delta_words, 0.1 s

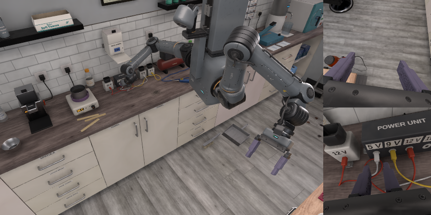R -335 978 1446, -46 65 61, 80 1 60, 29. L 355 660 448, -50 74 -46, -55 14 82, 94. Base. Camera 1047, -1 65 76, 100 2 0

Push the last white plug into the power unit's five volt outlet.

R right 20 up 14 near 23 tipnear 1 ccw 12 tipright 1 L right 0 B500500500
